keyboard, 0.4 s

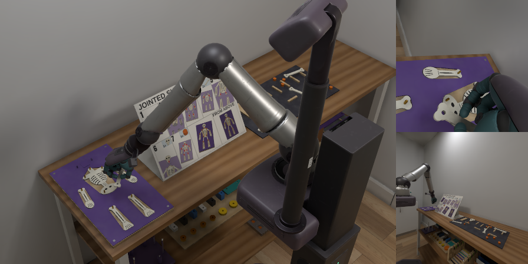R -266 1277 1199, 1 100 -1, -99 1 15, 2, tips 18 34 107, 19 56 108, 6 46 62, -10 43 56, -22 42 51. Base. Camera 1364, 0 66 75, 100 0 0

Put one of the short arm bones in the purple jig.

> a88 f8 w27 q4 x2 thumb 0 1 0
